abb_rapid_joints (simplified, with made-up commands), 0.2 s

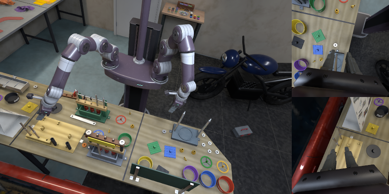R joints 13 42 9 83 -51 32 -92, 580 -402 242, 27 -49 -83, -87 -50 1, 29. L joints 37 5 15 125 12 41 45, 287 320 273, 0 -17 -99, -100 -1 1, 36. Torso joints 717. Base. Camera 976 208 1132, -64 -6 -77, -25 96 13
T_ROB_R: MoveAbsJ [12.9,41.8,9.5,82.9,-51.1,32.0,-91.7], v10, fine, tool0;
T_ROB_R: g_MoveTo 29.2;
T_ROB_L: MoveAbsJ [36.7,4.7,15.3,125.4,11.5,41.2,44.7], v10, fine, tool0;
T_ROB_L: g_MoveTo 35.9;
Set_torso [717.3];
Set_base [0.0,0.0,0.0];

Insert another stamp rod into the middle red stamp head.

T_ROB_R: MoveAbsJ [15.5,51.4,4.6,72.1,-44.9,34.2,-101.5], v300, fine, tool0;
Set_base [-0.2,-0.2,0.0];
